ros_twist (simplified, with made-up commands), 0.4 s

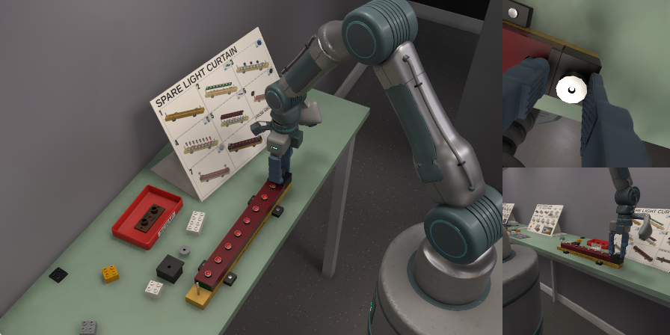R 500 -214 66, -1 0 -100, -1 -100 0, 36. Base. Camera 75 899 1276, 30 -64 -71, -91 -42 0

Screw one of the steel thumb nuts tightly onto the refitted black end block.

twist: {linear: {x: 0.025, y: 0.006, z: 0.001}, angular: {x: 0.01, y: 0.01, z: 1.77}}
gripper: {position: 0.036}
cmd_vel: {linear: {x: 0.000, y: 0.000}, angular: {z: 0.000}}
